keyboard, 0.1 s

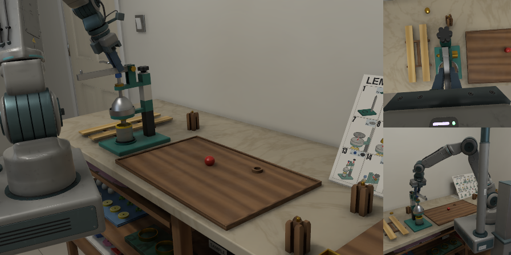R -259 205 1377, 31 92 24, 62 0 -79, 13. Camera 486, -2 30 95, 100 6 0

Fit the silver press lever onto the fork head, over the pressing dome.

> z15
